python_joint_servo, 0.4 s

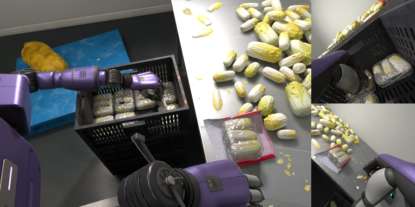R joints 105 27 -80 119 68 -99 88, 662 -65 1114, 0 0 -100, 100 0 0, 168, tips 26 -19 216, 37 182 218, 7 183 219, -22 184 213, -49 181 180. L joints -19 54 6 109 33 -33 24, 644 668 633, 26 0 -97, -97 -1 -26, 0, tips 26 -71 217, 37 -91 220, 7 -94 219, -21 -86 211, -48 -92 191. Torso joints 410. Camera 540 -202 1822, 5 57 -82, 96 -25 -11
right.servo_j([1.839, 0.470, -1.394, 2.076, 1.191, -1.728, 1.538])
right.gripper.move(0.168)
right.move_thumb(0.026, -0.019, 0.216)
right.move_index(0.037, 0.182, 0.218)
right.move_middle(0.007, 0.183, 0.219)
right.move_ring(-0.022, 0.184, 0.213)
right.move_little(-0.049, 0.181, 0.180)
left.servo_j([-0.334, 0.939, 0.107, 1.906, 0.583, -0.570, 0.413])
left.gripper.move(0.000)
left.move_thumb(0.026, -0.071, 0.217)
left.move_index(0.037, -0.091, 0.220)
left.move_middle(0.007, -0.094, 0.219)
left.move_ring(-0.021, -0.086, 0.211)
left.move_little(-0.048, -0.092, 0.191)
torso.move(0.410)

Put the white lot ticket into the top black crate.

right.move_thumb(0.026, -0.018, 0.216)
left.servo_j([-0.397, 0.946, 0.155, 1.940, 0.588, -0.565, 0.420])
left.gripper.move(0.004)
left.move_thumb(0.026, -0.066, 0.217)
left.move_index(0.037, -0.096, 0.219)
left.move_middle(0.007, -0.098, 0.218)
left.move_ring(-0.021, -0.091, 0.211)
left.move_little(-0.048, -0.097, 0.191)
